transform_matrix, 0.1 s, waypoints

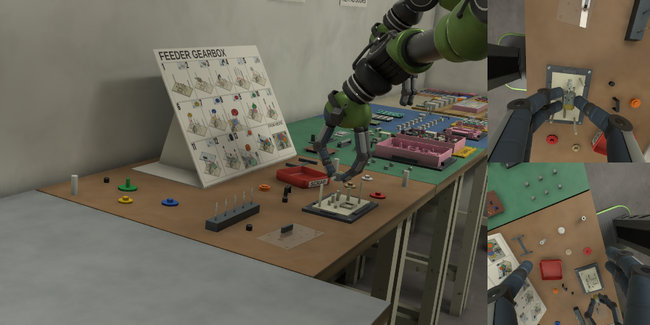R 372 -223 206, -1 0 -100, -97 26 1, 109, tips 0 -64 146, 12 62 146, -12 62 146. L 351 29 82, 0 4 -100, 100 2 0, 14, tips 0 16 145, 12 -16 146, -12 -15 146. Base. Camera -87 1169 391, 48 -84 -25, -86 -51 9
right matrix: -0.258 -0.966 -0.007 0.372 -0.966 0.258 -0.004 -0.223 0.005 0.005 -1.000 0.206; gripper: 0.109; thumb: 0.000 -0.064 0.146; index: 0.012 0.062 0.146; middle: -0.012 0.062 0.146
left matrix: -0.017 1.000 0.004 0.351 0.999 0.017 0.038 0.029 0.038 0.004 -0.999 0.082; gripper: 0.014; thumb: 0.000 0.016 0.145; index: 0.012 -0.016 0.146; middle: -0.012 -0.015 0.146
base: 0.000 0.000 0.000

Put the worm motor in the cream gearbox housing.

right matrix: -0.265 -0.964 -0.005 0.372 -0.964 0.265 0.007 -0.223 -0.005 0.007 -1.000 0.206; gripper: 0.110; index: 0.012 0.063 0.146; middle: -0.012 0.063 0.146
left matrix: 0.001 1.000 -0.003 0.333 0.999 -0.001 0.032 0.008 0.032 -0.003 -0.999 0.043; gripper: 0.000; thumb: 0.000 0.009 0.143; index: 0.012 -0.010 0.145; middle: -0.012 -0.010 0.145
